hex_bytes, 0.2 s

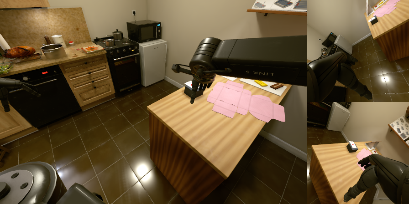R 165 290 387, 0 100 0, 46 0 89, 81, tips 13 -10 103, 18 89 104, 3 90 105, -11 90 102, -24 88 86. L -494 304 358, 0 100 0, -46 0 -89, 81, tips 13 10 103, 18 -89 104, 3 -89 105, -11 -90 102, -24 -88 86. Base. Head 28 41. Camera 1490, 0 65 76, 100 0 0

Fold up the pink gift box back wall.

8058008008008008000008008008008008008008008008008008008008008008007FB80080380080080000080080080080080080080080080080080080080080080081254C8C9800800
